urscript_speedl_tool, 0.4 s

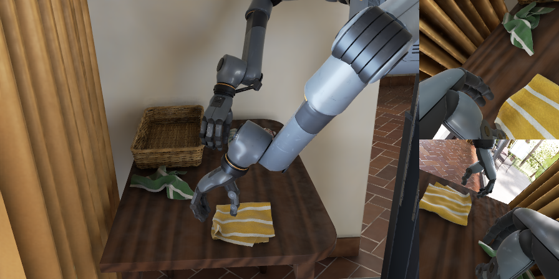R 13 502 1130, 0 100 0, -48 0 -88, 33, tips 17 22 124, 26 71 125, 6 72 124, -15 72 121. L 1 573 881, 11 99 -1, 95 -11 -29, 52, tips 17 -13 123, 27 -81 125, 6 -81 125, -16 -81 121. Base. Camera 648, -2 40 92, 100 4 0

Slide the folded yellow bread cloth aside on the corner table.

speedl(in_tool([0.000, 0.000, 0.000, 0.00, 0.00, 0.00]), a=5) # right
rq_move(166) # right
set_thumb([0.000, 0.000, 0.000]) # right
set_index([0.000, 0.000, 0.000]) # right
set_middle([0.000, 0.000, 0.000]) # right
set_ring([0.000, 0.000, 0.000]) # right
speedl(in_tool([-0.013, 0.055, -0.003, 0.22, -0.07, 0.29]), a=5) # left
rq_move(118) # left
set_thumb([0.000, 0.000, 0.000]) # left
set_index([0.000, 0.000, 0.000]) # left
set_middle([0.000, 0.000, 0.000]) # left
set_ring([0.000, 0.000, 0.000]) # left
set_base([0.000, 0.000, 0.000])
